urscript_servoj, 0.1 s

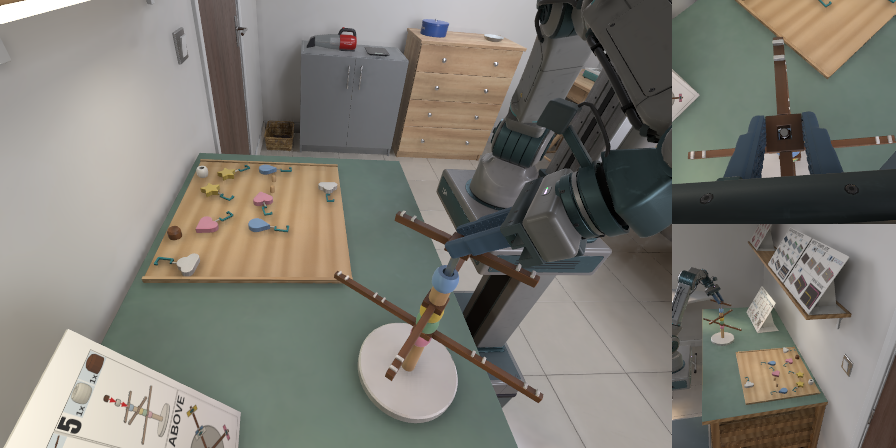R joints -48 33 31 79 128 -95 124, 389 431 332, 51 -42 -75, -65 -76 -1, 29. Torso joints 543. Base. Camera 587 721 597, -10 -76 -64, -99 6 8
servoj([-0.8350, 0.5806, 0.5388, 1.3803, 2.2300, -1.6501, 2.1697])
rq_move(187)
set_torso([0.543])
set_base([0.000, 0.000, 0.0000])

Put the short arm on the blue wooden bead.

servoj([-0.8345, 0.5822, 0.5382, 1.3929, 2.2300, -1.6406, 2.1793])
rq_move(252)
set_base([0.000, 0.000, -0.0002])
